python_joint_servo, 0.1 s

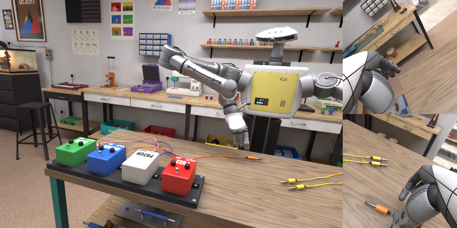R joints 90 71 -95 133 -132 46 -83, 478 -121 52, -6 31 -95, 98 19 0, 12, tips 16 31 123, 18 71 124, 7 47 80, -11 43 71. L joints 45 76 -8 128 76 -99 51, 559 378 287, 0 0 -100, -100 0 0, 104, tips 9 10 133, 25 -112 135, 6 -113 135, -11 -113 131. Torso joints 664. Base. Camera 1285 -189 382, -92 -30 -26, -32 95 5
right.servo_j([1.562, 1.236, -1.663, 2.324, -2.298, 0.799, -1.446])
right.gripper.move(0.012)
right.move_thumb(0.016, 0.031, 0.123)
right.move_index(0.018, 0.071, 0.124)
right.move_middle(0.007, 0.047, 0.080)
right.move_ring(-0.011, 0.043, 0.071)
left.servo_j([0.784, 1.335, -0.142, 2.225, 1.318, -1.729, 0.883])
left.gripper.move(0.104)
left.move_thumb(0.009, 0.010, 0.133)
left.move_index(0.025, -0.112, 0.135)
left.move_middle(0.006, -0.113, 0.135)
left.move_ring(-0.011, -0.113, 0.131)
torso.move(0.664)
base.move(0.000, 0.000, 0.000)

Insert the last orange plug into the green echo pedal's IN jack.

right.servo_j([1.550, 1.216, -1.656, 2.323, -2.317, 0.814, -1.428])
right.move_thumb(0.017, 0.031, 0.123)
right.move_ring(-0.011, 0.043, 0.070)
left.servo_j([0.784, 1.335, -0.142, 2.224, 1.317, -1.729, 0.882])
